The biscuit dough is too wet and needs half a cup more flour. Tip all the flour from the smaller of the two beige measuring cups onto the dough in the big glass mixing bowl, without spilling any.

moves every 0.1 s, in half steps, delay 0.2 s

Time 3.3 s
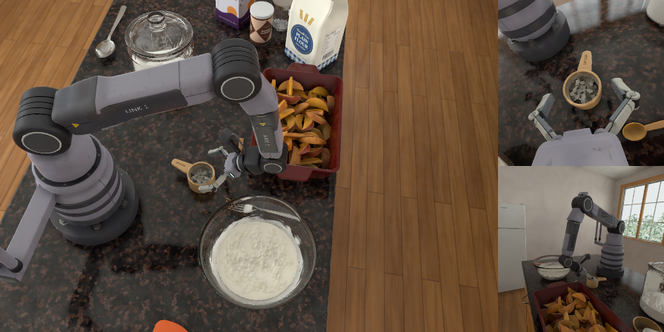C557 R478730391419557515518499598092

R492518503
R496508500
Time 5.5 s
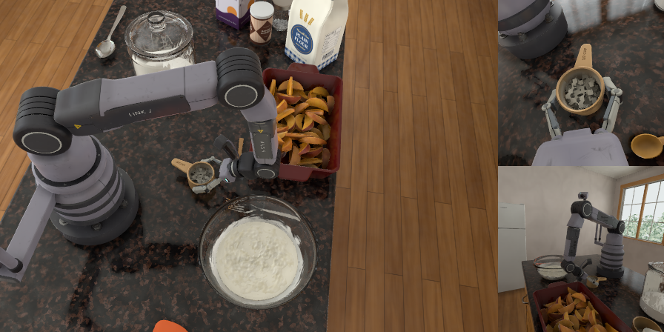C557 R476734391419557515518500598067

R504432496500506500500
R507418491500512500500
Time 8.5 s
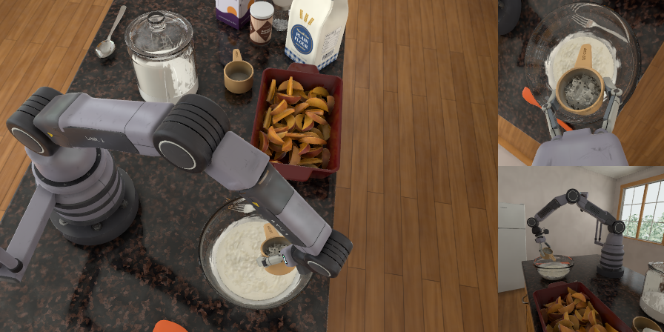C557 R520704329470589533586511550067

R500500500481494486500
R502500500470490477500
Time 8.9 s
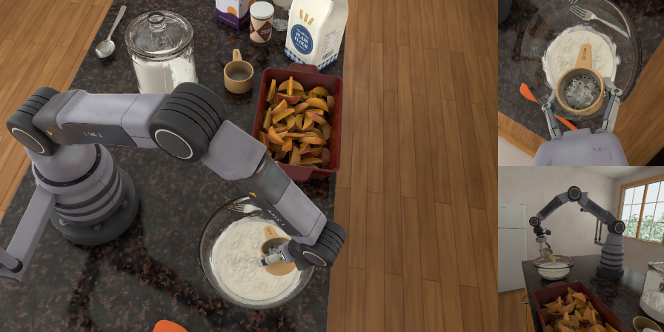C557 R520704329476594523586510551067

R502506498466478457500
R502508498469476455500
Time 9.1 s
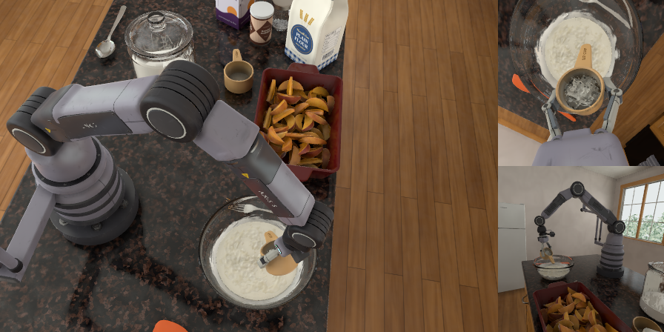C557 R520704329487599508584507554067

R502508500475476452500
R504506500481476452500
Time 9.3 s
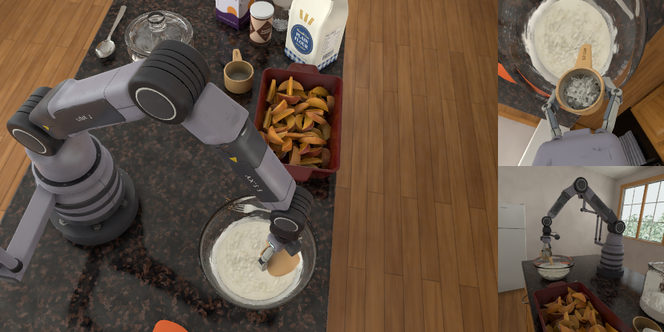C557 R520705328502600496579501561067

R504504500485478451500
R504504500489480453500
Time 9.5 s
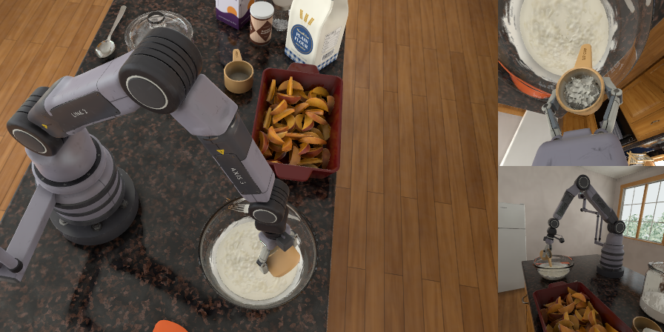C557 R520706328525596488571490570067

R504504502493482450500
R504506502495482448500
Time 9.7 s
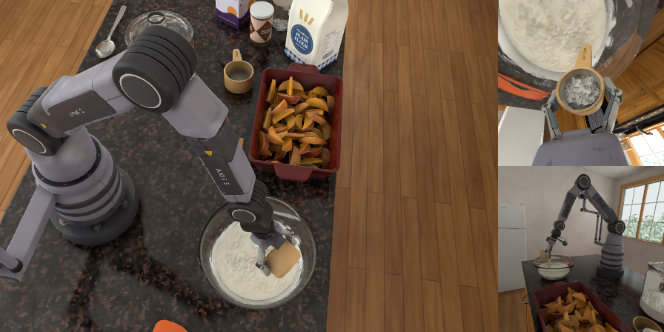C557 R520707328538591486565484574067

R504504500492482444500
R504502500492484442500
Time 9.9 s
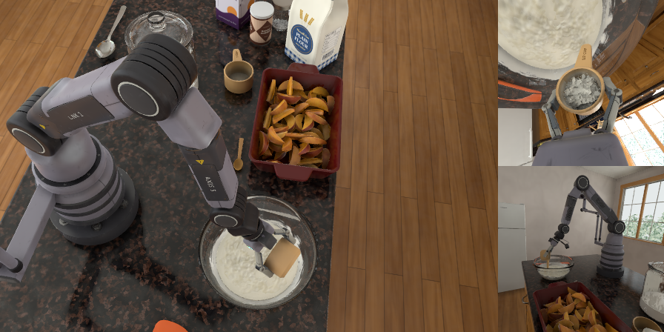C557 R521707328555583487556475579067

R504498500490488443500
R504496500486492441500
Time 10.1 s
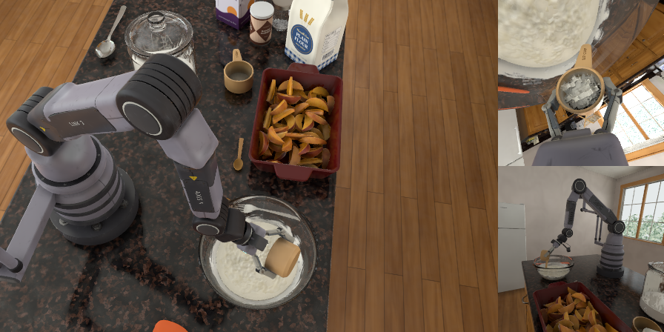C557 R521708328571570489545467583067

R502494500482494441500
R502492500480496444500
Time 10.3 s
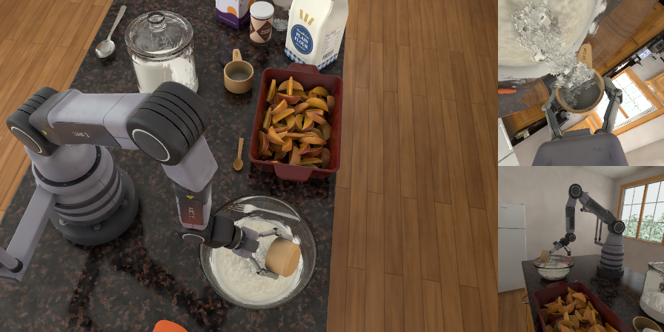C557 R521708328584553490534462586067

R502490498481500452500
R502492498484502463500
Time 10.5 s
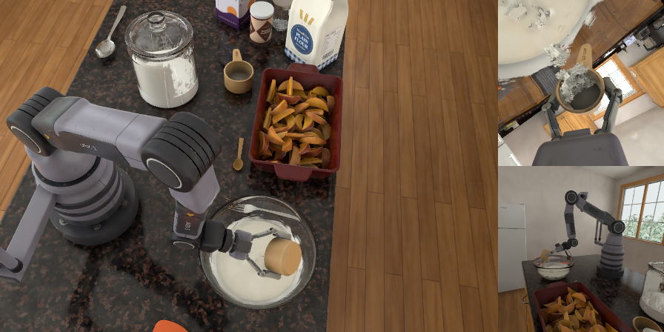C557 R521708329593534489525462589067

R500494500490502477500
R500496500495500488500
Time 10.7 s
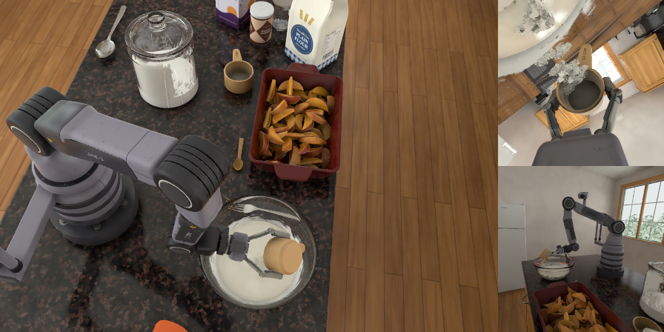C557 R521707328598518487519464591067

hold
hold
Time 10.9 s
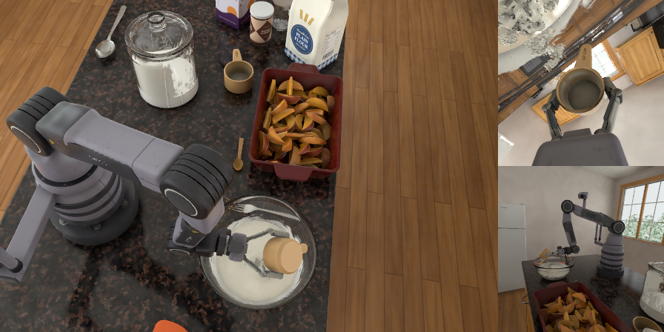C557 R521706328598511486517466592067

hold
R498470518495496533500
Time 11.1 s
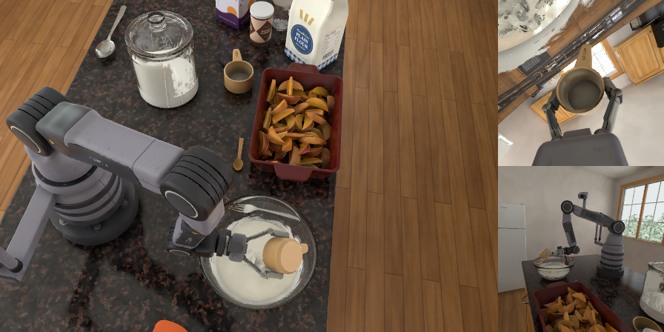C557 R521706328599510486516466593067

R490444537490494563500
R473436553489492573500
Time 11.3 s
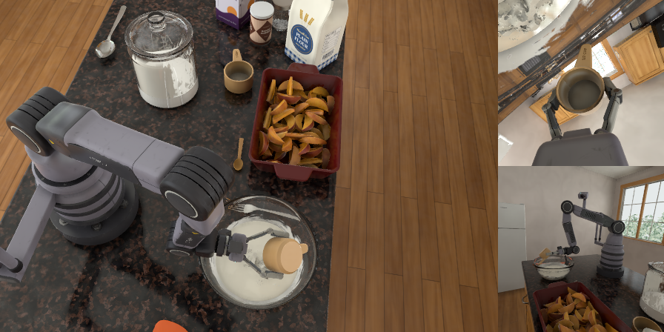C557 R521706329598513487517466593067

R462442560489492573500
R452448567491490573500
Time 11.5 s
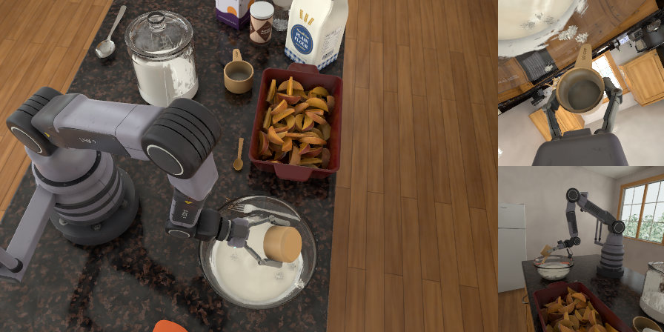C557 R520699333592537488522476594067

R445456576495490573500
R442464580499490574500
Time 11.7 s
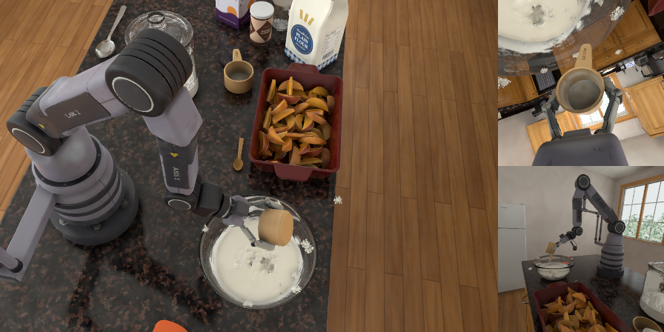C557 R514691342576565489524488596067

R449480571502492564500
R461496552505494548500
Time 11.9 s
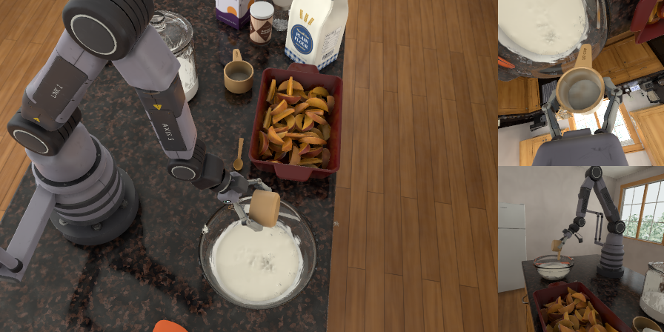C557 R509688348562578491523493597067

R470508539504496536500
R472512539505496534500
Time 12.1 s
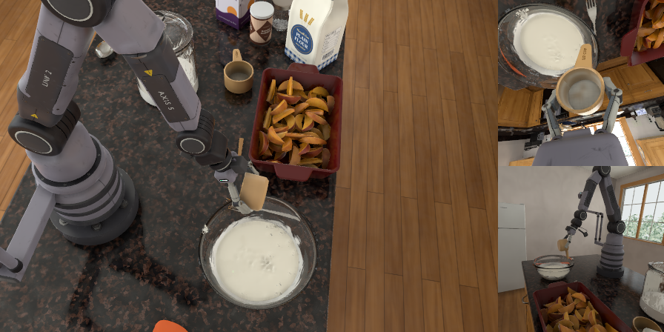C557 R504687355544590493522497598067

R472512541507496533500
R470516545508494537500
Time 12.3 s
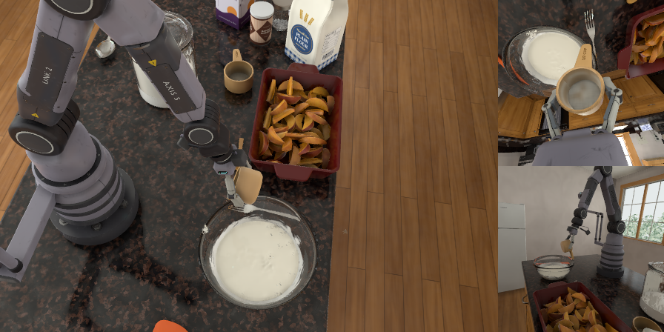C557 R501688359532595495521498598067

R456544563508490560500
R440578584510488583500
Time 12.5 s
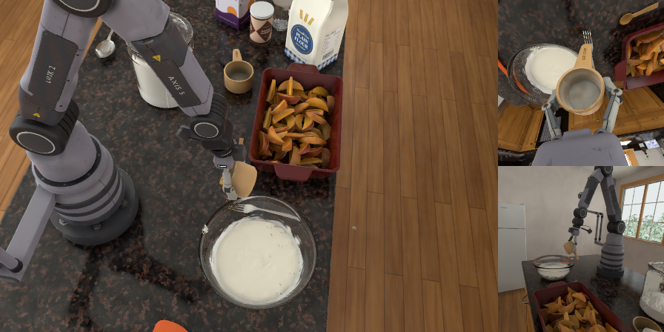C557 R498689364520598498519498598067

R436606587511490595500
R441620576511494595500
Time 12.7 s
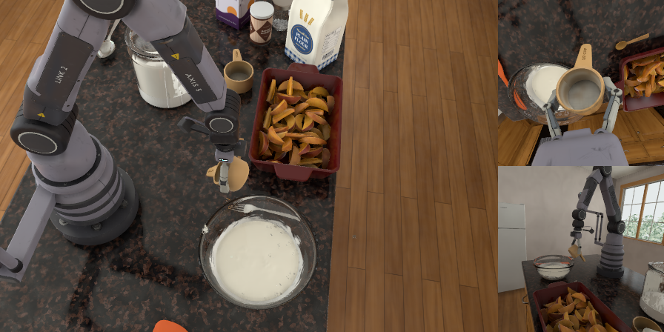C557 R493695371495600501515500599067

R446630564511500591500
R453626553512506581500
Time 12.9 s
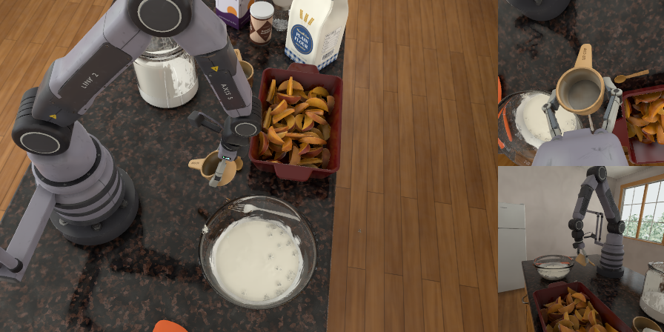C557 R486707380461592504512501599067

R463602536510510555500
R474576523507510531500
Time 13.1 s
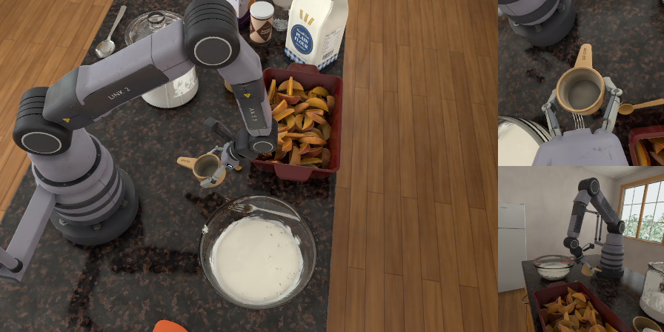C557 R481721387433574507512501599067

R487544511504506516500
R496520504503502506511
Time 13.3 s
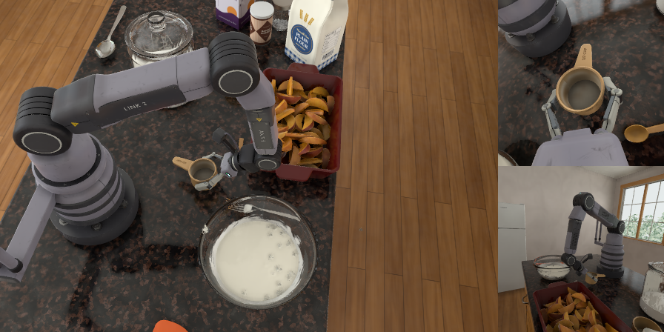C557 R477731390422561512516500599067

R500506500
hold
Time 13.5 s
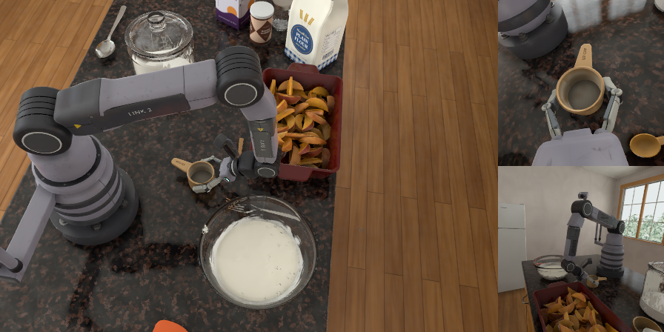C557 R476735391419557514517500598067

hold
hold
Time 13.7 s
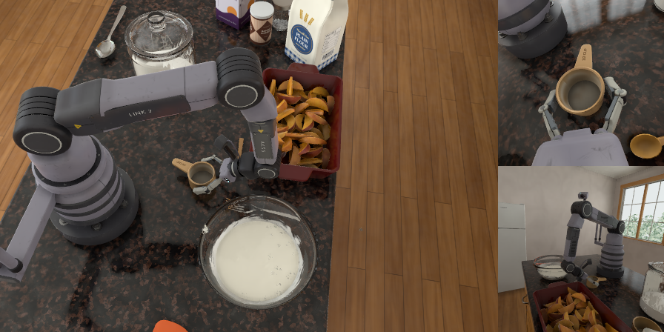C557 R476735391419557515518499598078

hold
R508480499500500500514
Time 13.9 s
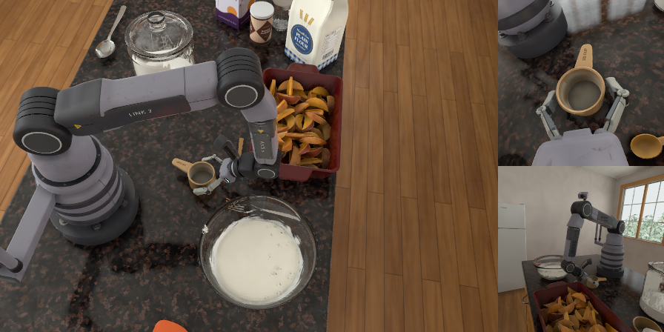C557 R476735391419557515518499598078

R518454496
R529426493
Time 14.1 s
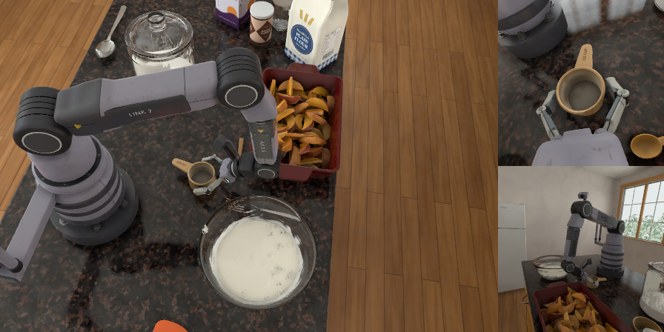C557 R476735391419557515518499598078

R535408492
R537406492
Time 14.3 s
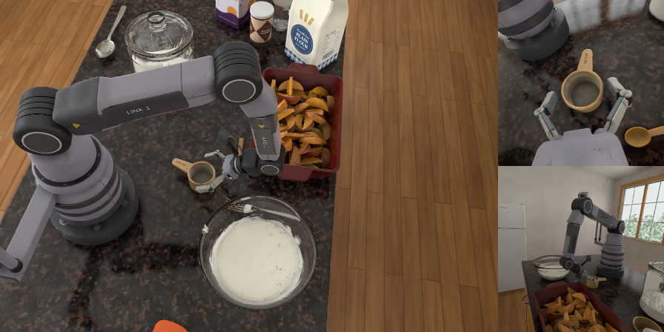C557 R479729391419557515518499598086

R532422495
R518454496
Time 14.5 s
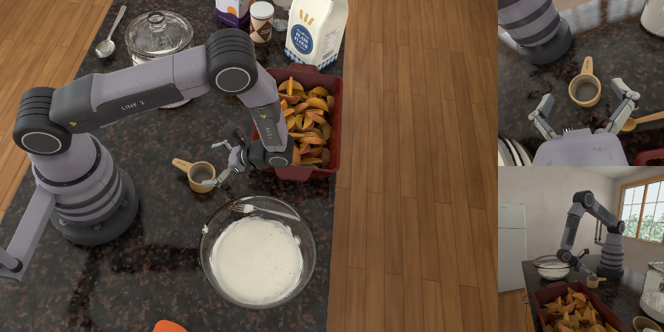C557 R483718390420558515518499598092

R506484499
hold
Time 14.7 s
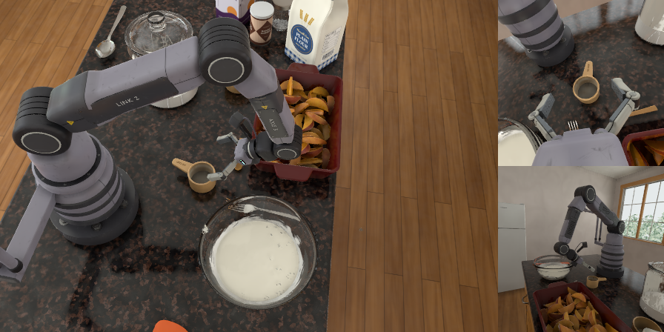C557 R486711389420558515518499598092

hold
hold
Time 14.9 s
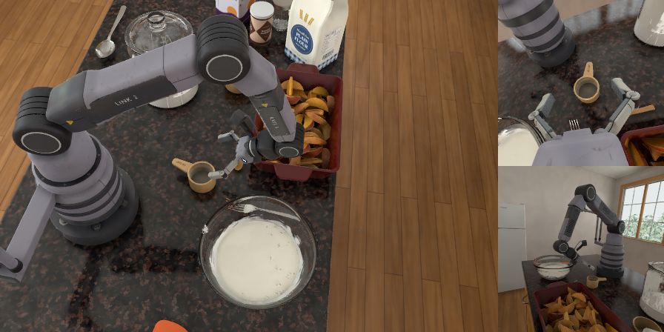C557 R486710389419557515518499598092

hold
hold
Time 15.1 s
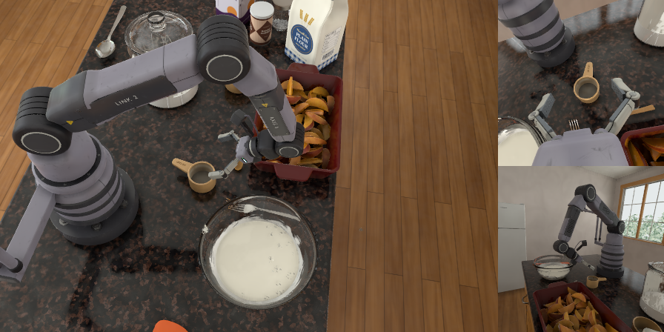C557 R486710389419557515518499598092

hold
hold
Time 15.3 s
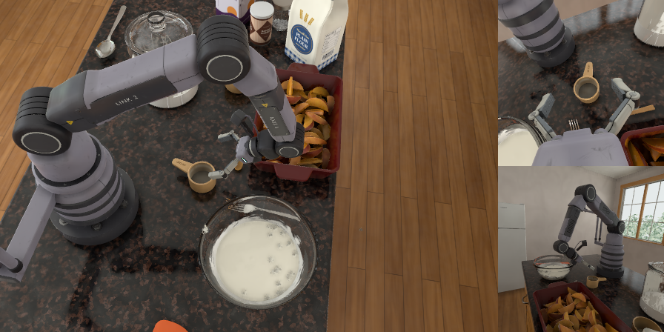C557 R486710389419557515518499598092

hold
hold
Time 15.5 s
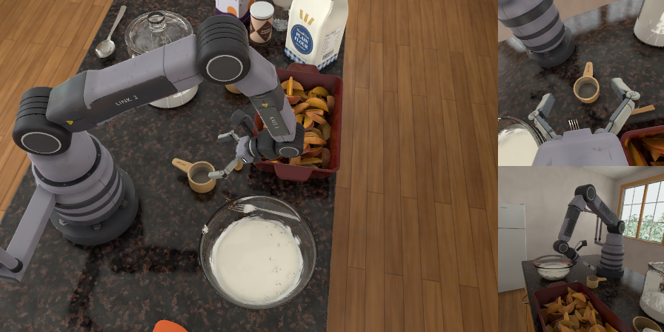C557 R486710389419557515518499598092

hold
hold
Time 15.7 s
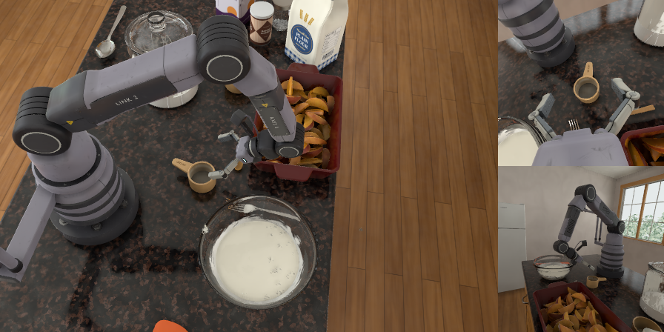C557 R486710389419557515518499598092

hold
hold
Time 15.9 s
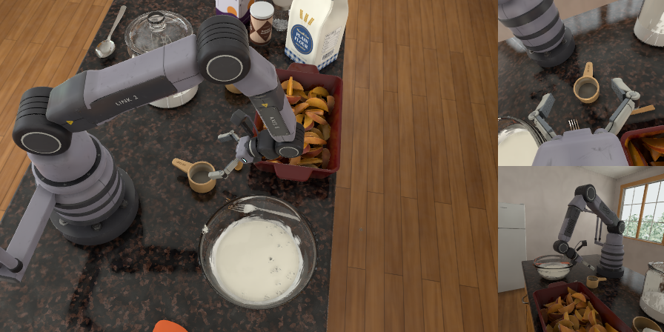C557 R486710389419557515518499598092

hold
hold
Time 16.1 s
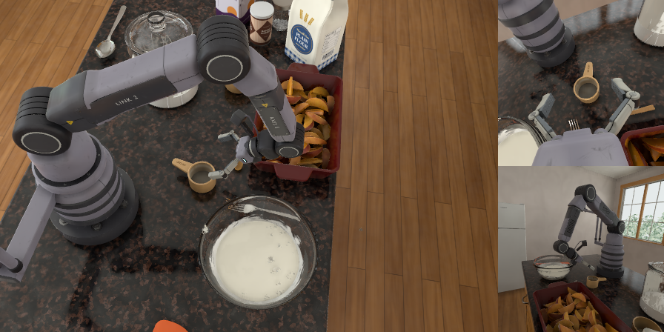C557 R486710389419557515518499598092

hold
hold
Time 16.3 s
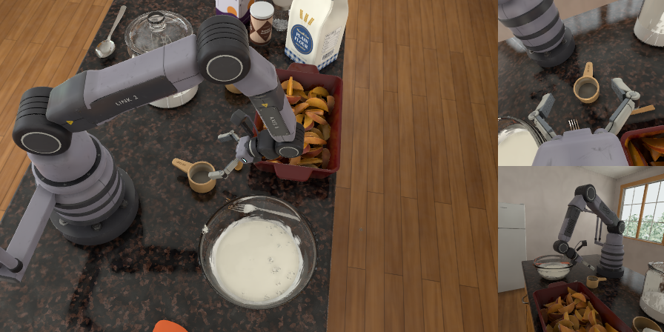C557 R486710389419557515518499598092

hold
hold
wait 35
done
